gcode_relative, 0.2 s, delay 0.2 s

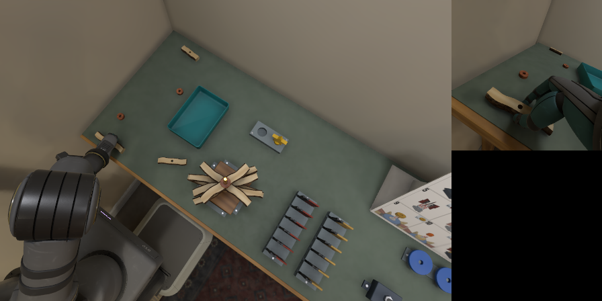R 344 314 13, -1 43 -90, 100 4 0, 9, tips 13 23 104, 13 52 105, 6 37 56. Base. Camera 417 -138 729, 19 13 -97, 57 -82 0

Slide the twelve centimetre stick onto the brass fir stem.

G91 G1 X0.0 Y0.0 Z21.1 A0.0 B0.0 C0.0 S0.0
